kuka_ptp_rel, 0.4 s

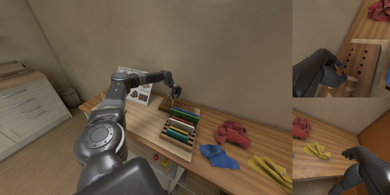R joints 111 49 -93 108 -106 79 -118, 501 -191 313, 0 0 -100, 100 0 0, 96, tips 15 -12 123, 21 106 124, 4 106 125, -13 107 122, -28 104 102. L joints 88 69 -94 69 100 -47 -13, 553 504 150, 0 0 -100, -98 17 0, 6, tips 16 -33 124, 15 -64 125, 6 -43 74, -10 -41 66, -21 -39 60. Torso joints 327. Base. Head 60 36. Camera 43 74 614, 40 70 -59, 86 -51 -2

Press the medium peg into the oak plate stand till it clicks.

R: PTP_REL {A1 0.07, A2 0.24, A3 0.05, A4 0.27, A5 0.02, A6 0.03, A7 0.04}
L: PTP_REL {A1 2.24, A2 2.97, A3 1.00, A4 3.18, A5 -1.15, A6 -2.98, A7 0.89}
L: GRIP(15.2)
L: SET_thumb({thumb_x -0.5, thumb_y 3.3, thumb_z -0.4})
